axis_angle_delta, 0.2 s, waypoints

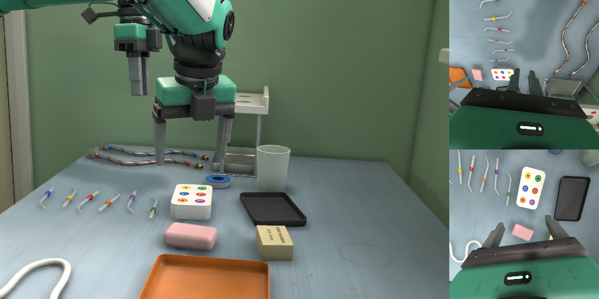R 667 -214 126, 9 23 -97, 98 -18 4, 90. L 683 24 194, 1 -11 -99, 72 69 -7, 20. Camera 300 -861 322, 54 81 -24, 84 -54 5

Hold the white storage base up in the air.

right position: 1.0 1.8 -1.9; rotation: 0.11 0.05 -0.99 9.6
left position: -0.2 -0.6 -0.4; rotation: -0.09 -0.08 -0.99 3.5
